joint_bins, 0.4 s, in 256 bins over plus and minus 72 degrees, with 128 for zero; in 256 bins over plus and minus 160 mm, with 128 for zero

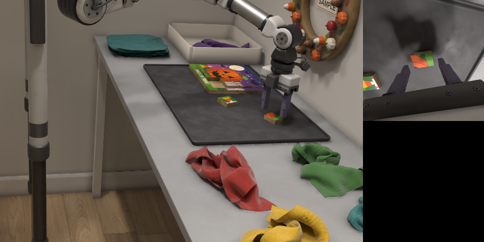R joints -26 101 108 84 77 74 -80, 802 -139 46, 0 0 -100, 42 -91 0, 62. Torso joints 589. Base. Camera 53 -1532 663, 29 87 -41, 96 -27 11

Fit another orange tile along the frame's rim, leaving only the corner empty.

128 127 129 127 129 127 129 144 128 128 128 128
